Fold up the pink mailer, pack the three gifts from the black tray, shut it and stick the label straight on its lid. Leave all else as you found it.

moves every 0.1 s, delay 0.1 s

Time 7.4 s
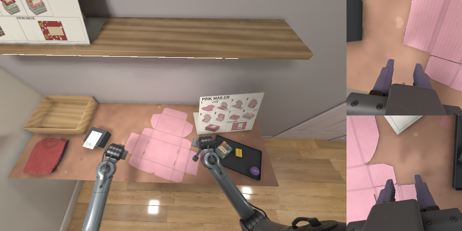C560 R539703309500598522595507470040e578652216 L416702296474595515592529474040e423649196

R502522497490500497500 L502522497490500497500
R501512499 L502512499
hold
hold
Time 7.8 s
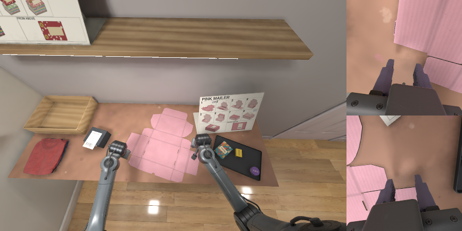C560 R540711308503599510595500469040e574653221 L417710295477597504593523470040e428650203

hold
hold
hold
R497507498 L502507501
R494514497 L505514502
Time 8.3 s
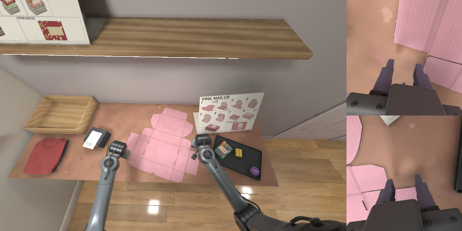C560 R540711308503599511595500469040e574653221 L417710295477597504593523470040e428650203

R495515497499500500500 L505515502
R497512498 L503512501
R499508500 L501508501500500500500
R500505500 L501505500
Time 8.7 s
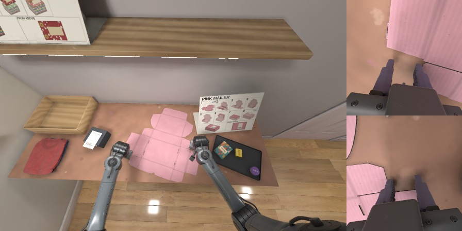C560 R538717307503599510595500469040e571653220 L419716295477597504593523470040e427649204

R500503500
L500501500
hold
hold
R500501500 L500501500
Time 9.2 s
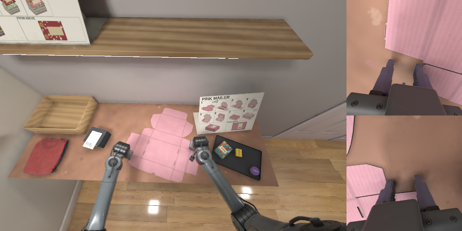C560 R538719307503599510595500469040e571653220 L419717295477597504593523470040e427649204

hold
L500501500
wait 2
R496502505500497500500 L499501495499497499500
R492502511500494500500 L498502488499494497500
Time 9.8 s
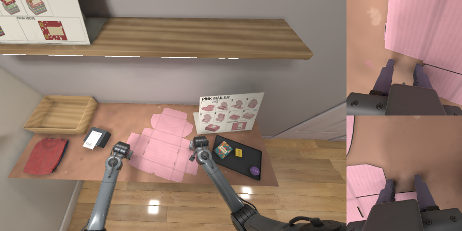C560 R538719307503599510595500469040e571653220 L419717295477597504593523470040e427649204

R487502520501491500500 L496502482499492495500
R484501526502489500500 L494502478498490495500
R481501532503489500500 L495502478498489495500
R483501527502490500500 L498502476499489495500
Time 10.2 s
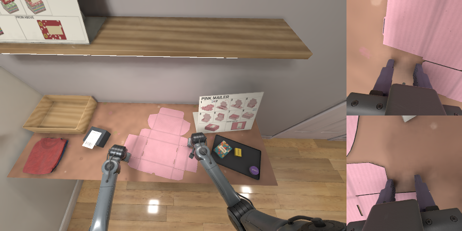C560 R534719313502600509598500483038e567653226 L417718289483599500597516482040e431651199

R483502527501489500500 L501502476499489496500
R481502530502489501500 L501502477499488496500
R480501531503489501500 L504502478499488496500
R482501526503489501500 L506502477499489496500
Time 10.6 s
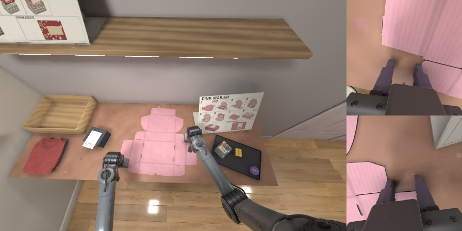C560 R528719323501600508600499500037e562652235 L418718278491600498600509499039e439653192

R483502523502489500500 L508502478499489496500
R483502521501490500500 L510502478499488496500
R483502522502491501500 L508501483500490496500
R484501521503493501500 L506501488500493497500
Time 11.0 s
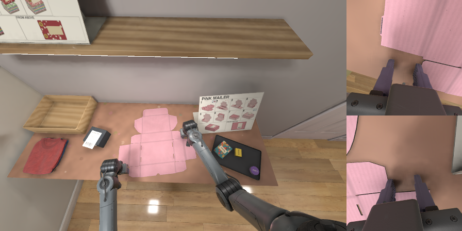C560 R523719331499600508599499517038e558650245 L421719268498600497599503517039e446653185

R492498512502498501500 L501498494
R498496507 L496494498499501500500
R503496501501502500500 L495489499
R503496500 L497486500
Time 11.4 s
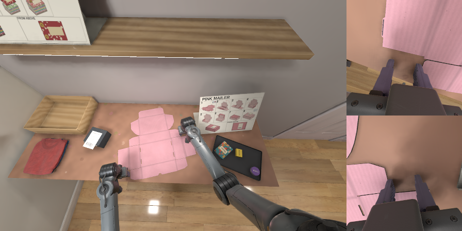C560 R519718336497599510597500522040e556648249 L422718265501600497598500522040e451653182

R501495501 L497488504
R501495501 L496491511501500500500
R501495501 L493495526503500501500
R501495501 L490498540504500501500
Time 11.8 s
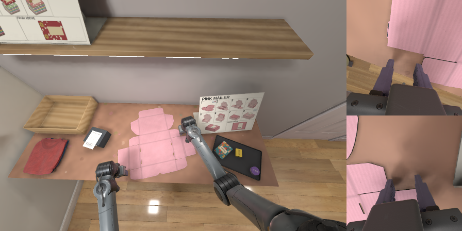C560 R520716337498599511598500521040e556649248 L420713267501600497598500521040e451653184

R500494502 L488498547505500501500
R501494502 L488498548505500501500
R502495501 L489498546504500501500
R502496502501500500500 L488498547505500501500
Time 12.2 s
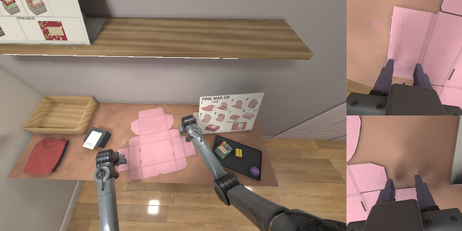C560 R520713337498599511598500521040e556649248 L416712286499600504598500521040e445653198

R501496504 L488498547505500501500
R501497503502500500500 L489498545505500501500
R501497503 L490498538504500501500
R502498502501500501500 L493498528503500501500
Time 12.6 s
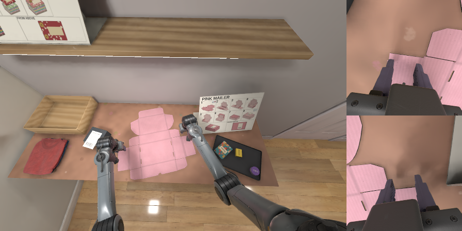C560 R521711339498599513598500521040e557649248 L411711307498599511598500521040e439649215

L496499516502500501500
hold
hold
hold
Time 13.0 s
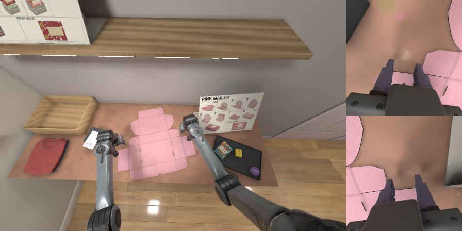C560 R521711339497599514598500521040e557649248 L409711315497599513598500521040e437646221

R497508501 L503507503
R495515501 L505515505500501500500
R496515501 L504516504
R497512501500501500500 L503513502
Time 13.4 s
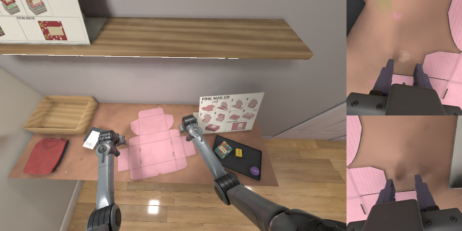C560 R520714339497599513598500521040e556649249 L410714316497599513598500521040e436646222

R498509500 L502509501
R499506500 L501505501
R500503500 L500503501
hold
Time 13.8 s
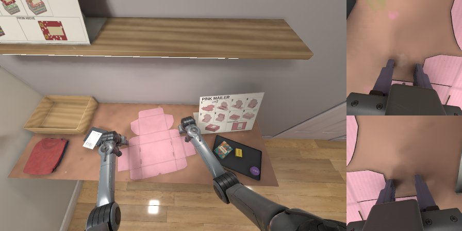C560 R520718339497599513598500520040e555648250 L411718316497599513598500521040e436645224

hold
hold
R500501500 L500501499
R500502500 L500502499
hold
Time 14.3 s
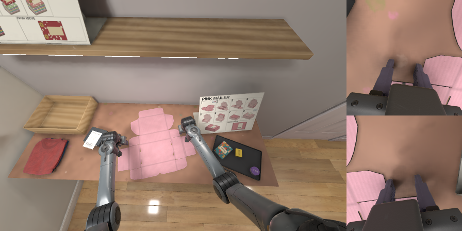C560 R520718340497599513598500520040e555648250 L411719316497599513598500521040e436645224

L500501500
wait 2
R498502500 L502501501
R496501501 L504500502
R495501500 L506500503
R494501500 L505499502
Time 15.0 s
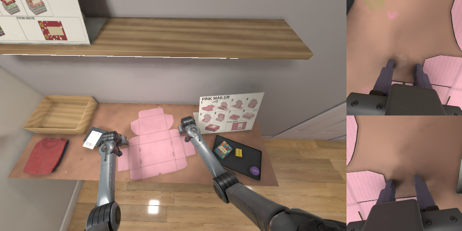C560 R519718340497599513598500520039e555648250 L411719317497599513598500520039e436645224

R495501500 L503497501
L501494500
L501490501
L502488501
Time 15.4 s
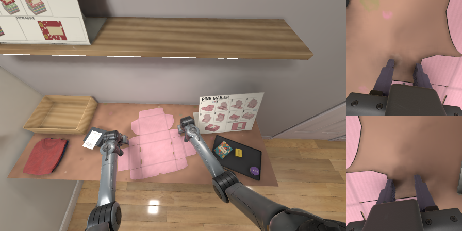C560 R519718340498599513598500521039e555648250 L413717317497599513598500521039e437645224

L504486501
L505485501
L507486502
L508487502
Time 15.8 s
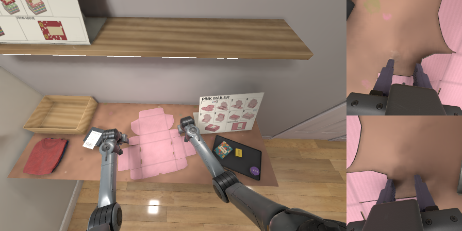C560 R519718340498599513598500521039e555648250 L414712317497599513598500521039e438646223

L510488502
L512488502
L515490503
L517492503
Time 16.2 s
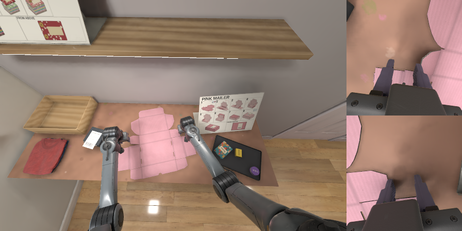C560 R519718340498599513598500521039e555648250 L418706318497599513598500521039e439646223

L519495504
L519498504
L518499504
L518501504
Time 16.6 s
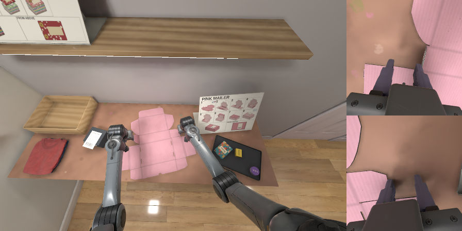C560 R519718340498599513598500521039e555648250 L426703320497599513598500521039e441646223

L518504504
L519506504
L521510504
L521514504
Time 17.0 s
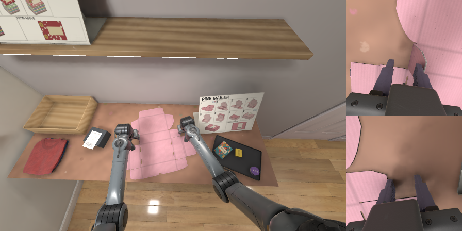C560 R519718340498599513598500521039e555648250 L435705322497599513598500521039e443646224

L517517504
L513517503
L509516502
L506515502
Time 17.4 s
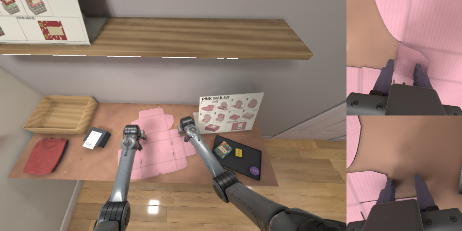C560 R518718340497599513598500521039e555648250 L443711323497599513598500521039e445645226

L502511501
L500507500
hold
hold
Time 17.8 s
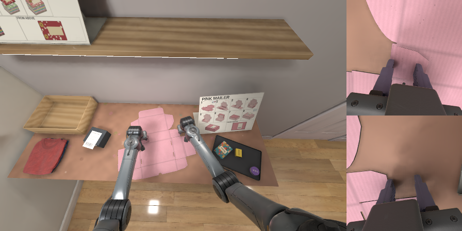C560 R518718340497599513598500521039e555648250 L445716324498599513598500520039e446644228

R495501499
R494501499
R494498499
R494494499
R495491499
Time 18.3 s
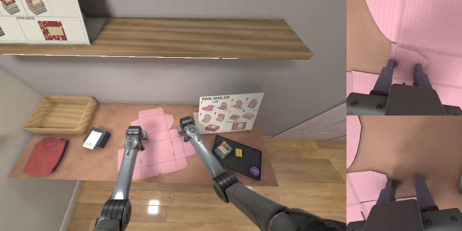C560 R518718340498599513598500520039e555648250 L444716324498599513598500520039e446644228

R495489499 L501503499
R494486499
R493485498
R491486498
